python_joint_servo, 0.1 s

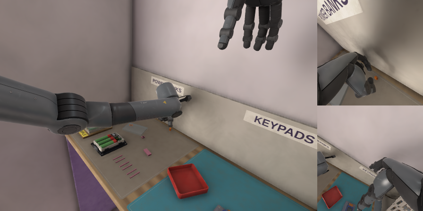R joints 105 40 -61 71 -107 91 -128, 606 34 441, 0 0 -100, 100 0 0, 96, tips 17 -13 122, 29 106 124, 6 107 125, -18 107 121. L joints 46 22 -19 46 3 -72 87, 746 359 35, 15 -15 -98, -39 -92 8, 8, tips 17 -29 107, 25 -64 109, 6 -44 75, -13 -41 66. Torso joints 705. Camera 246 -155 457, 58 70 -42, 79 -61 7
right.servo_j([1.828, 0.695, -1.073, 1.247, -1.861, 1.584, -2.226])
right.gripper.move(0.096)
right.move_thumb(0.017, -0.013, 0.122)
right.move_index(0.029, 0.106, 0.124)
right.move_middle(0.006, 0.107, 0.125)
right.move_ring(-0.018, 0.107, 0.121)
left.servo_j([0.810, 0.387, -0.333, 0.811, 0.058, -1.252, 1.512])
left.gripper.move(0.008)
left.move_thumb(0.017, -0.029, 0.107)
left.move_index(0.025, -0.064, 0.109)
left.move_middle(0.006, -0.044, 0.075)
left.move_ring(-0.013, -0.041, 0.066)
torso.move(0.705)

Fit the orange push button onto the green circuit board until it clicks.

right.servo_j([1.828, 0.690, -1.075, 1.238, -1.861, 1.581, -2.230])
left.servo_j([0.858, 0.354, -0.363, 0.666, 0.059, -1.166, 1.543])
